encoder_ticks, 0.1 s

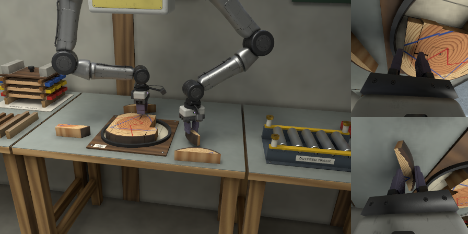R joints 11 48 -120 110 -13 -63 -96, -51 -248 872, 0 0 -100, -53 85 0, 25. L joints -11 15 -69 101 -5 -83 -21, 91 1 882, 0 -1 -100, -100 1 0, 32. Torso joints 631. Base. Camera -1248 -352 1454, 91 13 -40, 15 -99 2
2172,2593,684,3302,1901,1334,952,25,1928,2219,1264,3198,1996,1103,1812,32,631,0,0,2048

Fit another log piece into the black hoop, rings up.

2174,2623,688,3383,1901,1285,950,16,1908,2262,1264,3257,1990,1092,1816,51,631,0,0,2048
